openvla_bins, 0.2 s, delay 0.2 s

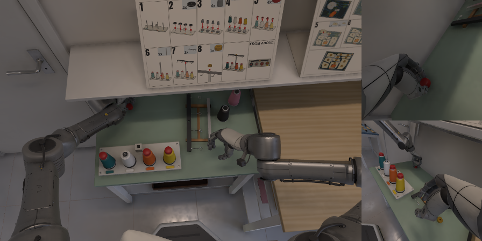R 133 116 1025, -27 56 78, -57 -75 34, 32, tips 15 26 134, 25 75 135, 7 75 135, -11 43 71. L -242 -70 1270, 0 41 91, -43 82 -37, 20, tips 16 -33 134, 26 -70 135, 7 -68 135, -11 -44 64. Base. Camera 1884, 0 -41 -91

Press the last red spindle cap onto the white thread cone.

128 128 128 128 128 128 80 128 128 128 128 128 128 128 128 128 128 128 128 128 151 101 125 131 130 12 129 123 126 128 130 127 128 130 127 128 128 128 128 128 128
